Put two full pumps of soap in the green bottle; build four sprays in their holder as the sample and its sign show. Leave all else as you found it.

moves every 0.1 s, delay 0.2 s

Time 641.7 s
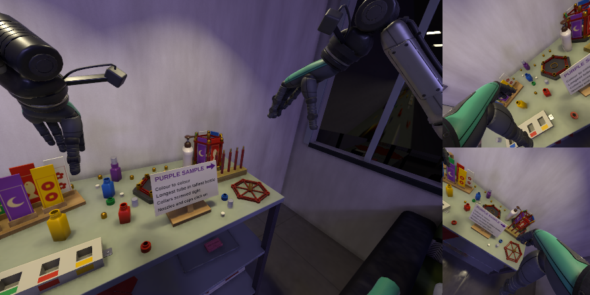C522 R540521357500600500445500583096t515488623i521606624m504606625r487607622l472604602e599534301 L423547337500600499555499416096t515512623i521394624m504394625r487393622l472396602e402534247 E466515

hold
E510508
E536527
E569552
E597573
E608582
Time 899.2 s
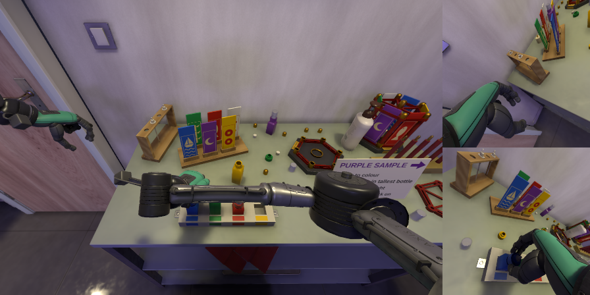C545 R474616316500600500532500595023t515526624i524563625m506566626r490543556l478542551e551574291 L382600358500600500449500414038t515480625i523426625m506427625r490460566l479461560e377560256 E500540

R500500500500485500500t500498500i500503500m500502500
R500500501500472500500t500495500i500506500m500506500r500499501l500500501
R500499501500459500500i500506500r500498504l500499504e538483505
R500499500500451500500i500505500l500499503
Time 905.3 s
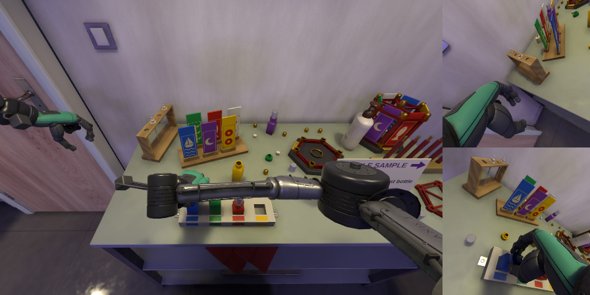C545 R474616316500600500524500597019t515530624i524561625m506567626r490543555l478542550e554570293 L382600358500600500449500414038t515480625i523426625m506427625r490460566l479461560e377561256 E500540

R501500500500499500500t500511497i499496498m500493497
R501500500500497500500t500500501i501500500m501500500
R501500500500496500500t500499500i501501500m501501500
R501500500500496499500t500499500i500502500m500502500
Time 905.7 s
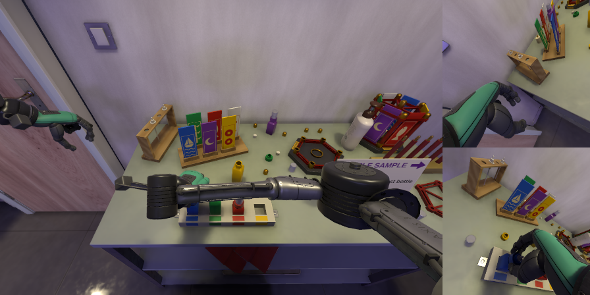C545 R474616316500600501522499597021t515529624i524562624m506567626r490543555l478542550e554570293 L382600358500600500449500414038t515480625i523426625m506427625r490460566l479461560e377561256 E500540

R501501500500489499500t499499499i500502500m500502500
R501500500500478500500t499498499i500503500m500503500e521490504
R501500500500466500500t499494500i500507501m500504500r500498504l501498502
R501500501499456500500t499494501i500507501r500499503l501498505
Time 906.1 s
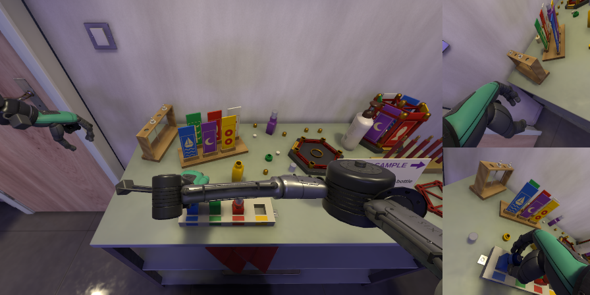C545 R474616316500600501505499600026t516526624i524564625m506569626r490543555l478542550e558568294 L382600358500600500449500414038t515480625i523426625m506427625r490460566l479461560e377561256 E500540

R500499500499451500500r500498507l500499504e541478500
R500499500500449501500t500499500r500499504l500499506
R500499500500449501500
R500499499499450500500i500501500r500500502l501500504e520475501
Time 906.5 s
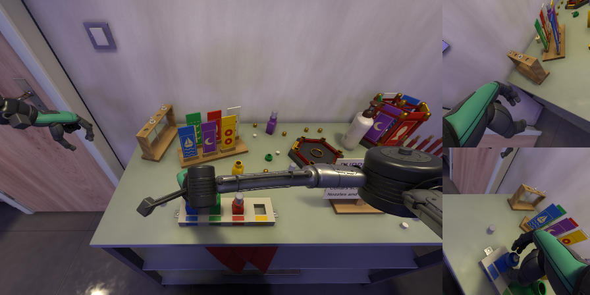C545 R474617316501600500442500581036t514520624i524571626m506573626r490541562l478540555e573560294 L382599358500600500449500414038t515480625i523426625m506427625r490460566l479461560e377560256 E500540

R499498499499452501500r500500502l501500502e508469506
R499498501500457501500r500500502
R499498501500460501500r500500502
R499498500499464501500r500500502
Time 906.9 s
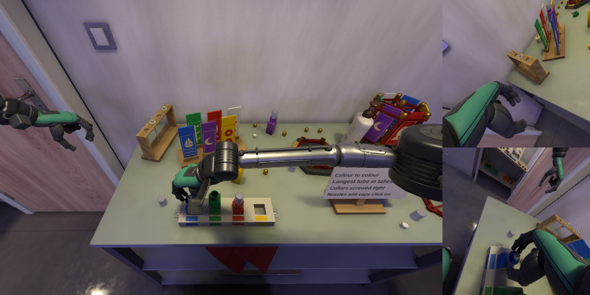C545 R474617316502600501403501526036t515521624i524572626m506573626r490541564l479539559e578549295 L382600358500600500449500414038t515480625i523426625m506427625r490460566l479461560e377560256 E500540

R499498500499470501500
R500499500500481501500
R500500499500492501500
hold
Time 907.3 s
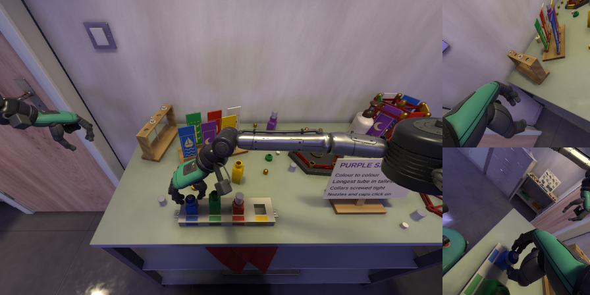C545 R474616316500600500401500484036t515521624i524572626m506573626r490540566l479539559e575550296 L382600358500600500449500414038t515480625i523426625m506427625r490460566l479461560e377560256 E500540

hold
R501499498t500501501i500498500m500498500
R501499496499500500500t500504501i500494500m500494500
hold
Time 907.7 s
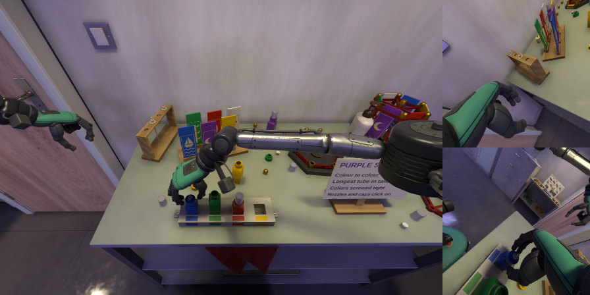C545 R474616315500600500402500482036t515521624i524572626m506572626r490540566l479539559e575551296 L382600358500600500449500414038t515480625i523426625m506427625r490460566l479461560e377560256 E500540

R500500498t500506500i500494500m500494500
Rt500507500i500494500m500494500
Ri500494500m500494500
Rt501506498i499497499m500497498
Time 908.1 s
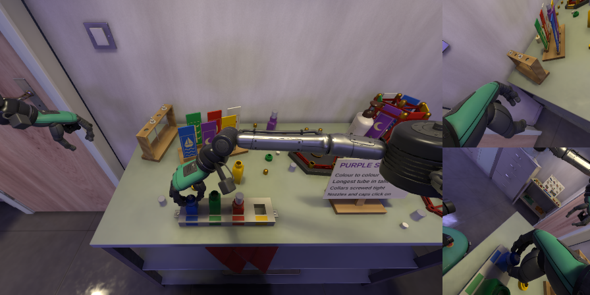C545 R474616315500600500402500482024t515526625i524565626m506566626r490540566l479539559e575551296 L382600358500600500449500414038t515480625i523426625m506427625r490460566l479461560e377560256 E500540

Rt502517494i498493497m500493496r500500498l500501498
R500500500500502500500t503527490i498489495m500489494r500500497l500500497
R500499500500509500500t503528490i498487496m499487495l501500497e504492500
R500499500500516500500i498486496r500500497l501501497
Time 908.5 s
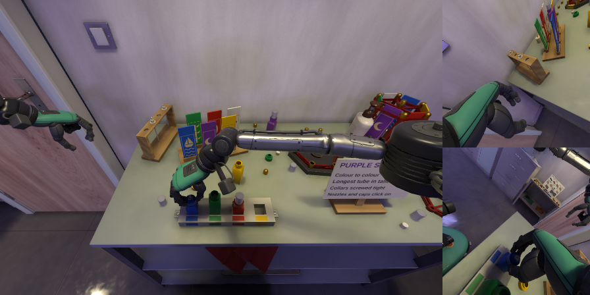C545 R474616315500600499401500483021t515528624i524564625m506565625r490541564l479539558e575551296 L382600358500600500449500414038t515480625i523426625m506427625r490460566l479461560e377560256 E500540

R500499500501520500500r500500497l501501498
R500500500501521500500l500500498
R500500501500521500500r500500497l500500498
R500500501500522500500
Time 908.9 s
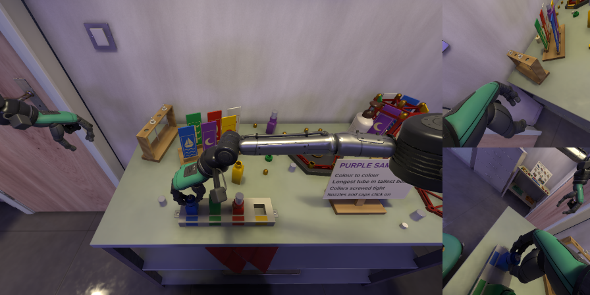C545 R474616315500600500400500510020t514528624i524563625m505564625r490540561l479540555e577547296 L382600358500600500449500414038t515480625i523426625m506427625r490460566l479461560e377561256 E500540

R501500500500522500500r500501497l500501498
R501500500500522500500
R500500501500521500500
R500500501500521500500m500487494r500501498l500501498
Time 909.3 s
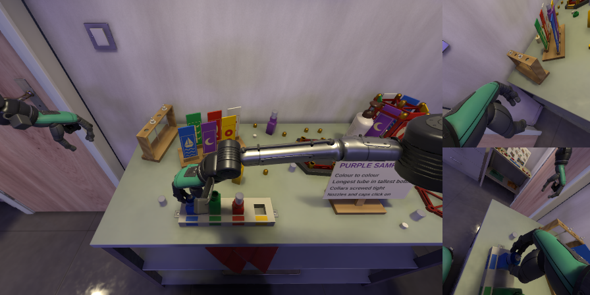C545 R474617315500600500407500537020t513529624i524563625m505564625r490541558l479540553e579548295 L382600358500600500449500414038t515480625i523426625m506427625r490460566l479461560e377561256 E500540

R501500500500522500500
R501500500500522499500t508527490e493508501
R500500501500522499500t509526491r499501499
R501500501500521499500
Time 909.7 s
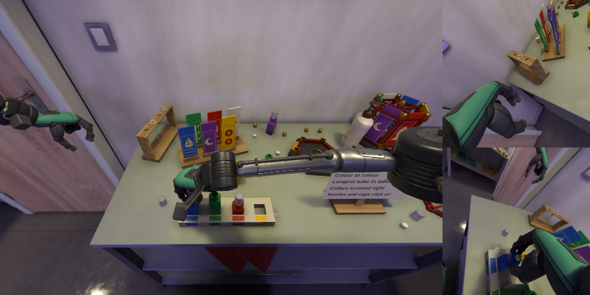C545 R474616315500600500425500566020t510529624i525562625m506565625r490542556l478542551e577553295 L382600358500600500449500414038t515480625i523426625m506427625r490460566l479461560e377561256 E500540

R501500500500516500500t511526491
R501500500500498500500
Rt514526491m500485494r500501500
hold
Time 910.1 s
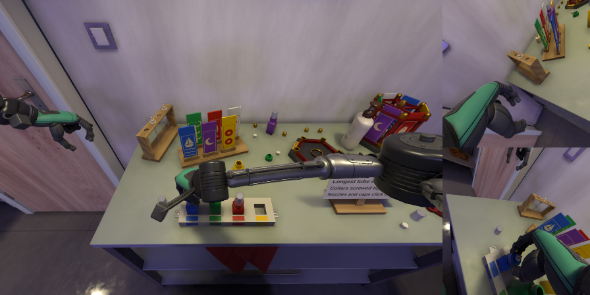C545 R474616315500600500437500578019t509529624i525561625m506565625r490542556l478542551e575556295 L382600358500600500449500414038t515480625i523426625m506427625r490460566l479461560e377561256 E500540

hold
hold
R500500500500507500500t513527490i496488495m498486494
R501500500500514500500
R501500500500516500500
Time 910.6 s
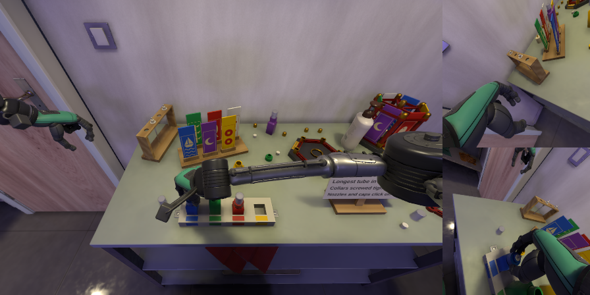C545 R474616315500600500435500576020t511529624i525562625m507565625r490543556l478542551e575556295 L382600358500600500449500414038t515480625i523426625m506427625r490460566l479461560e377560256 E500540

R501500500500514500500
R501500500500509500500t515527490
hold
Rt517527490m499485494
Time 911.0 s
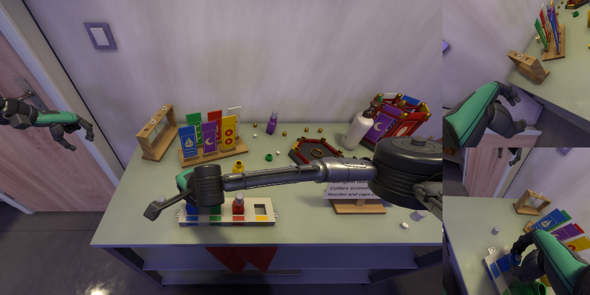C545 R474616315499600500451500587020t509529624i524562625m506565625r490543556l478542551e572559295 L382600358500600500449500414038t515480625i523426625m506427625r490460566l479461560e377561256 E500540

hold
Rt514521494i498491497m499488496
R502499501t505507499i499497499m500496499
Rt500499500i500501500m500501500
R501498501t500499500i500501500
Rt501498500i500502500m500502500e498495502
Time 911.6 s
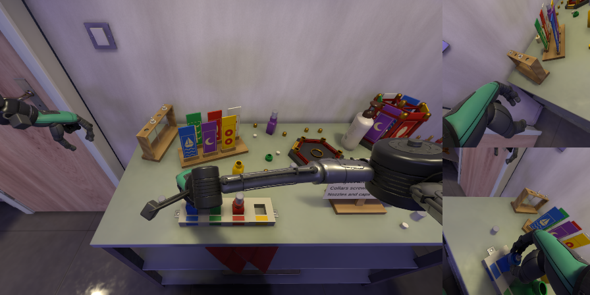C545 R474616315499600500452500588021t509528624i524562625m506566626r490543556l478542551e572559295 L382600358500600500449500414038t515480625i523426625m506427625r490460566l479461560e377561256 E500540

R501498500t501498500i499502500m500502500
R500496499t502494500i499506500m500505500r500499501l500499501
R500486499t504493500i499509500m500506499r500499502
R499474499t504495500m500504499r500498506l500499504
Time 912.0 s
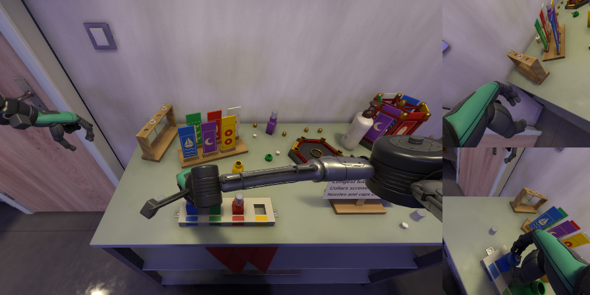C545 R474616315499600500453500588026t509526624i524565625m506568626r490543556l478542551e571557295 L382600358500600500449500414038t515480625i523426625m506427625r490460566l479461560e377561256 E500540

R500464500499497499500t504498500i500504500r500499504
R504462500499492499500r500497504l501499506
R518470499500487500500r500499505
R533483498500483500500l501499504e544483486
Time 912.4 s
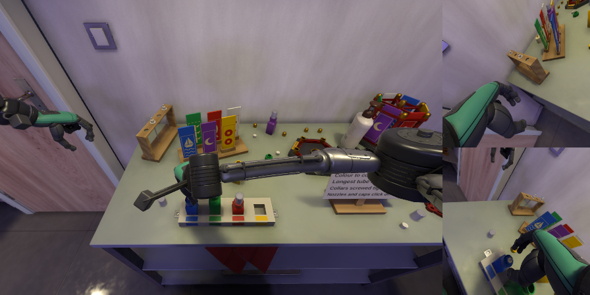C545 R474604315500600499450501587039t514520624i523574625m506573625r490541561l478540554e573551296 L382600358500600500449500414038t515480625i523426625m506427625r490460566l479461560e377561256 E500540

R543492498500481500500e552485477
R547496497500481500500r500500502e553488470
R548497497499481500500r500500501
R548498497499481500500
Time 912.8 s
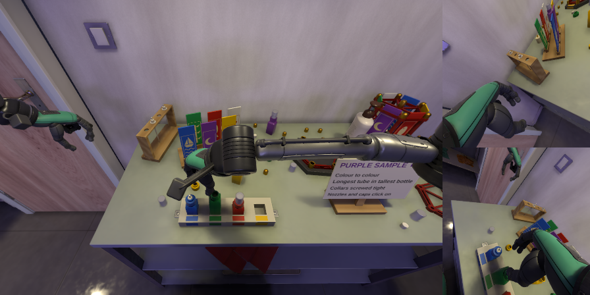C545 R488597314500600500430500572039t514520624i524574625m506573625r490540565l479539559e594545287 L382600358500600500449500414038t515480625i523426625m506427625r490460566l479461560e377561256 E500540

R550498497499482500500
R553499496499482499500
R555500497500482499500
R555502496500483500500
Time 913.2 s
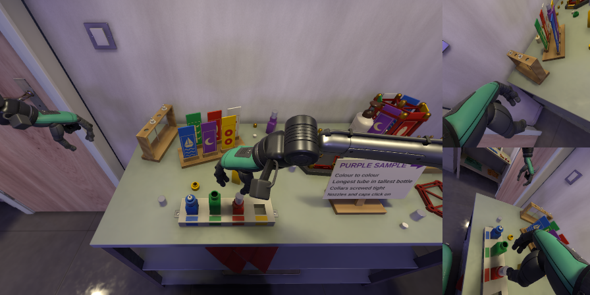C545 R509596312500600499414500551039t514520624i524574625m506573625r490540566l479539559e612541269 L382600358500600500449500414038t515480625i523426625m506427625r490460566l479461560e377561256 E500540

R555504496499485500500
R555504496499486499500
R555505496499487499500
R555507496499488499500
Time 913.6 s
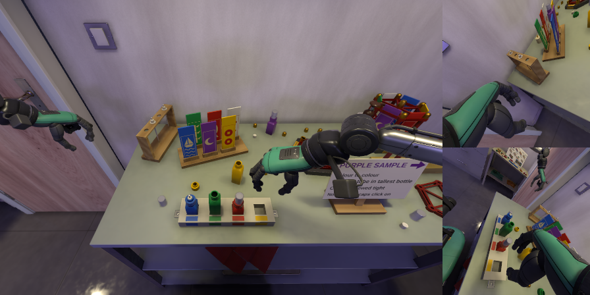C545 R532597311500600500404500529039t514520624i524574625m506573625r490540566l479539559e621539251 L382600358500600500449500414038t515480625i523426625m506427625r490460566l479461560e377561256 E500540

R555507496499488499500
R555507496499488499500
R555506496499489499500
R555506496499489500500
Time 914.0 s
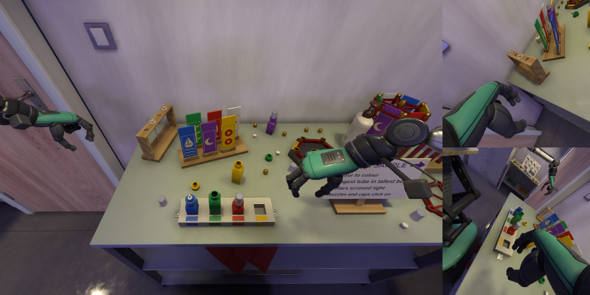C545 R555599309500600500401500512039t514520624i524574625m506573625r490540566l479539559e623537239 L382600358500600500449500414038t515480625i523426625m506427625r490460566l479461560e377561256 E500540

R554507496499490500500
R554508496499491499500
R554509496500492499500
R553510496500493499500
